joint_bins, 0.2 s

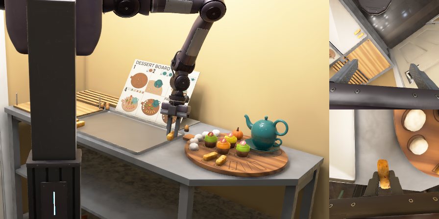R joints 31 92 -89 106 -43 -3 -49, 169 -436 88, -20 13 -97, -53 -85 0, 20. L joints 149 19 -137 83 -81 56 134, 512 189 592, 0 0 -100, 0 100 0, 110. Torso joints 909. Base. Camera -1384 -116 665, 94 -17 -29, -16 -99 5

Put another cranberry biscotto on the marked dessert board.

119 141 121 120 144 141 104 36 128 128 128 128 128 128 128 255 128 128 128 128
